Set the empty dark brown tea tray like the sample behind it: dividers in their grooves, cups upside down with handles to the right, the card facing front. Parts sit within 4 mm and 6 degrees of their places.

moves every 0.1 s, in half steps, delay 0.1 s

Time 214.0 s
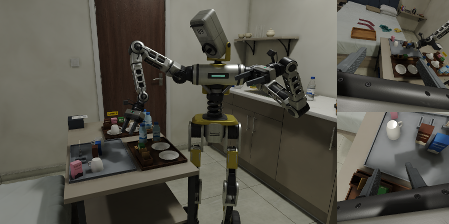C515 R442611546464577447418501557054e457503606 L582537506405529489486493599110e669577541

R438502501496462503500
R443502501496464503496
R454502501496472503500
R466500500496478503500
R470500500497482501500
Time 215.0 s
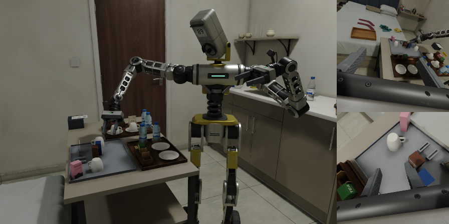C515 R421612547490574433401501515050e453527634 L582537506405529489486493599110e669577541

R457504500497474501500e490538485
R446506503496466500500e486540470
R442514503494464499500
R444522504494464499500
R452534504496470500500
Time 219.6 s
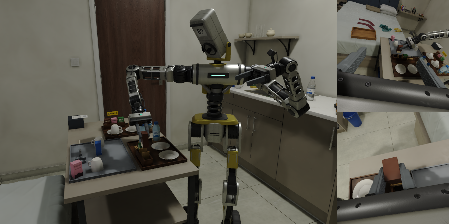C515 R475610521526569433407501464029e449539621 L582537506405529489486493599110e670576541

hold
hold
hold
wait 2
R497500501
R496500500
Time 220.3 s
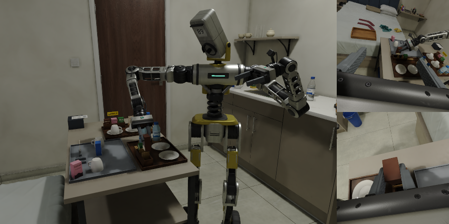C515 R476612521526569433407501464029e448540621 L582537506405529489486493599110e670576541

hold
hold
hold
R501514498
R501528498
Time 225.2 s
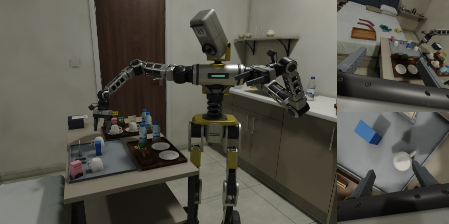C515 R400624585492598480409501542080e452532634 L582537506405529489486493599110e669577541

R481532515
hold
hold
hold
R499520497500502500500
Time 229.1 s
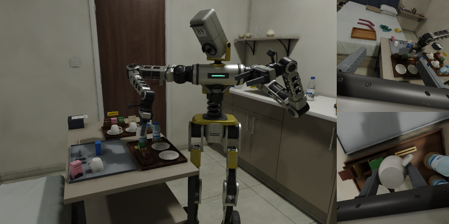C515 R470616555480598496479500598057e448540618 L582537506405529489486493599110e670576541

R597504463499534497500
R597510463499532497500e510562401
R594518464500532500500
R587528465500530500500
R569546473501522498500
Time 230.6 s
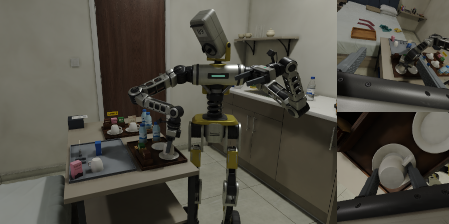C515 R502637542480598503516500599057e458568584 L582537506405529489486493599110e669577541

R501524498
R500512500
hold
R500500500
R500500500
R500500500500500500518
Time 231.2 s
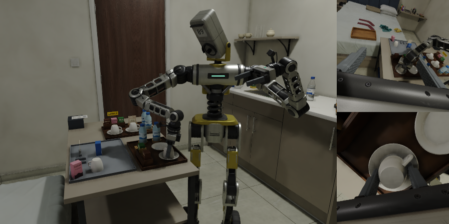C515 R502640542480598503516500599057e458569584 L582537506405529489486493599110e669577541

hold
hold
hold
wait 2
R504472500
R505444498
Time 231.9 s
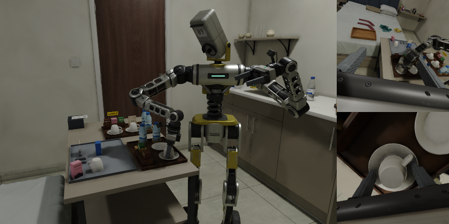C515 R502640542480598503516500599075e458569584 L582537506405529489486493599110e669577541

R489426492501492503500
R464424487500484504500
R433440480502476505500
R409462474501470507500
R396478470501466507500
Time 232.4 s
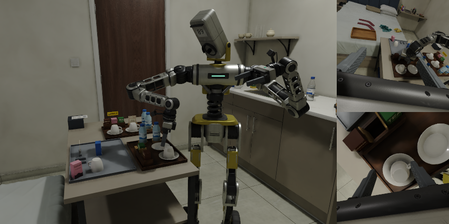C515 R490621538476597500499500600075e453559589 L582537506405529489486493599110e669577541

R393486468498466508503
R393492468498466508500
R394494469498466508500
R394494469498466508500
R395494467498464508500
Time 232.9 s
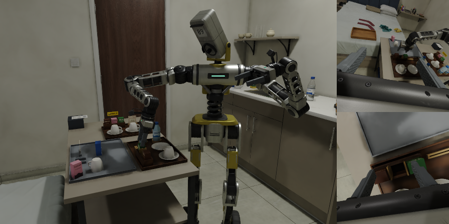C515 R464619530472596491471500596078e449552598 L582537506405529489486493599110e669577541

R395496467496464507500
R395498467496466507503
R394500469496466507500e498488508
R397502468494466506500
R399512469494466506500
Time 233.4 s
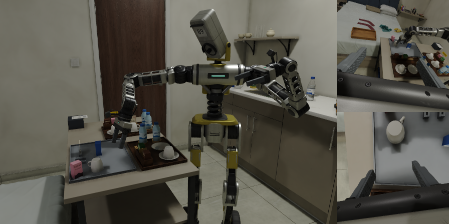C515 R432618521471593477440501580081e448548603 L582537506405529489486493599110e670576541

R407528471494468506500
R431542477497478505500
R458548485498486504500
R483534493
hold
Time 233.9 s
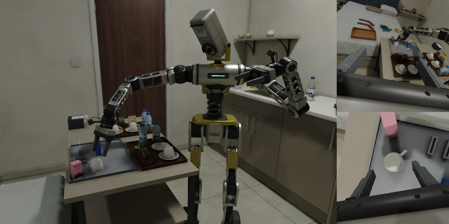C515 R416627516473591470426500567081e450552598 L582537506405529489486493599110e670576541

hold
hold
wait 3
R503502499
hold
hold
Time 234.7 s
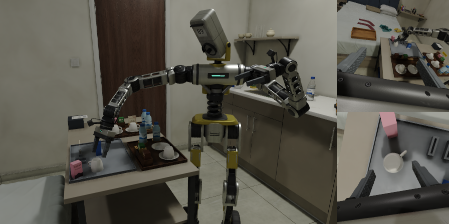C515 R416627516473591470426500567081e450553598 L582537506405529489486493599110e670576541

hold
R496520495
R492542494
R491552491
R490546488
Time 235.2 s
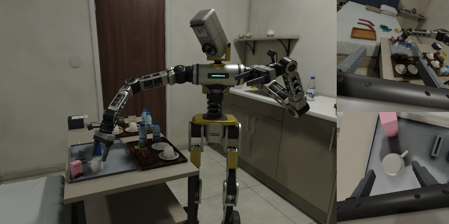C515 R415633515473591470426500567081e451555595 L582537506405529489486493599110e670576541

R490540488
R491532491
R496518495
hold
hold
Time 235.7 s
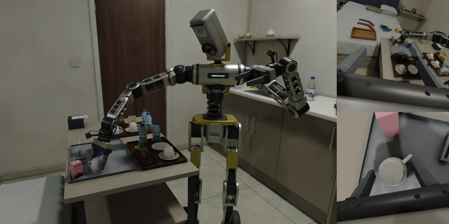C515 R413642512473591470426500567081e454561589 L582537506405529489486493599110e670576541

R500500500500500500471
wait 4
R500500500500500500494
hold
hold
R504476505500504500500
R512450511500508500500
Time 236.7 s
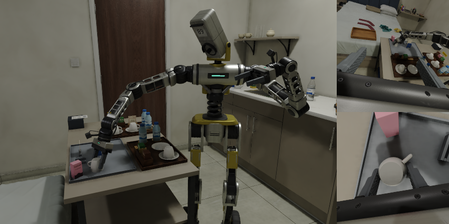C515 R413641512473591470426500568056e453560590 L582537506405529489486493599110e670576541

R532434526500514500500
R553430542500522500500
R568440555501528498500
R577454559501530498500
R583464560501530498500
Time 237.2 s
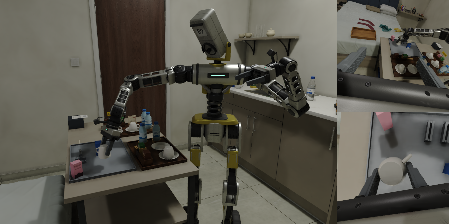C515 R426625522468591475440500580056e448549605 L582537506405529489486493599110e669576541

R586468559500532500500
R589472559500534500500
R593476556501536498500
R595482555501538498500
R596488553503538499500
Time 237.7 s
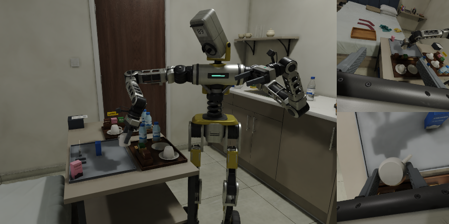C515 R447617536462591484464501593056e448545610 L582537506405529489486493599110e669576541

R596494553503538499500
R596500558501536498500
R595508560501536498500e503520465
R591516562501534498500
R582532564503528499500
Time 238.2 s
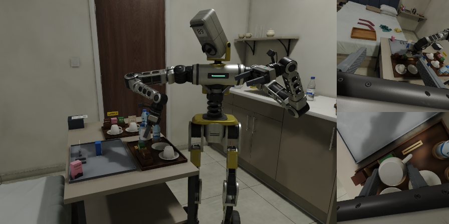C515 R473616552460591498498501600056e448549605 L582537506405529489486493599110e669577541

R568548568503520499500
R547552561501512498500
R529552552501508498500
R520548543
R515540535
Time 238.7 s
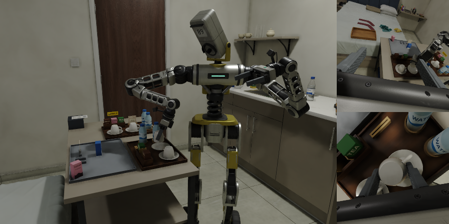C515 R489629569460592506515500599056e451559600 L582537506405529489486493599110e669577541

R509524521
hold
hold
hold
hold
hold
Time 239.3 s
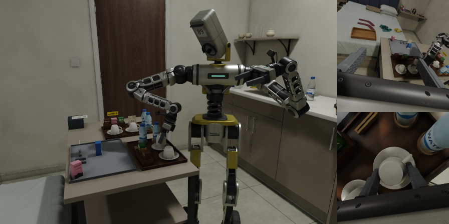C515 R491633573460592506515500599056e451561600 L582537506405529489486493599110e669577541

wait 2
R496514498
R495530497
R498532499
R500524500
hold
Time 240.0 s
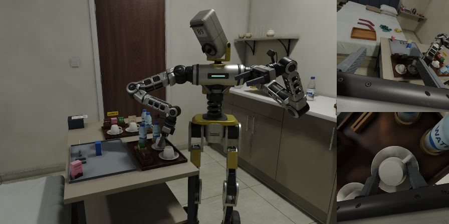C515 R490639572460592506515500599056e452563600 L582537506405529489486493599110e669577541

R500502500
hold
R500500500
R500500500500500500518
hold
hold
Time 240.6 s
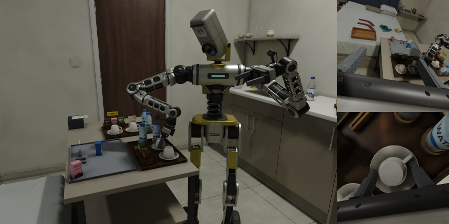C515 R490640572460592506515500599074e452563599 L582537506405529489486493599110e669577541

hold
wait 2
R510474498
R517446493
R510426476
R497416460
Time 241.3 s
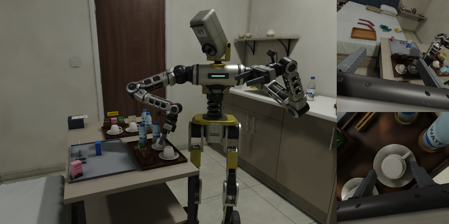C515 R492630570460592506515500599074e452561598 L582537506405529489486493599110e669577541

R481412447501500503500
R466416441501498503500
R448426441501494503500
R431438447501492503500
R411466462498488504500
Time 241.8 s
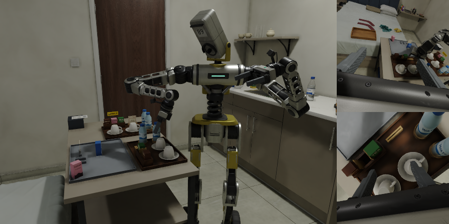C515 R481608555459591505512500599074e449552599 L582537506405529489486493599110e669577541

R395492476498486504500
R388506488500484504500
R386508496500484504500
R389508504500484504500
R389508513500484504503
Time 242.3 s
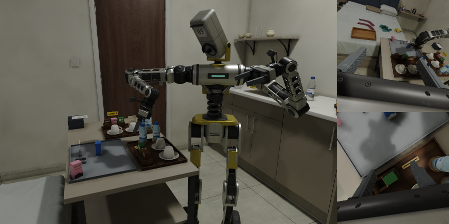C515 R455608552456590500499500600074e448543613 L582537506405529489486493599110e669577541

R391510521500484504500
R394510530500484504500e510470553
R394508530498484504500
R393508527498484504500
R393510522500484504500
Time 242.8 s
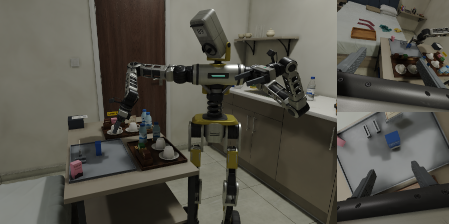C515 R425611559454588492485500599077e450534628 L582537506405529489486493599110e669576541

R390508514500484504500
R390510507498484504500
R390512498498484504500
R394520491498486504500
R401532486498486504500
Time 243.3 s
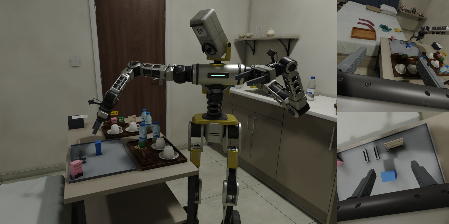C515 R392615561453587484469501595077e450535626 L582537506405529489486493599110e670577541

R424544489501490503500
R450546492501494503500
R478532495
hold
hold
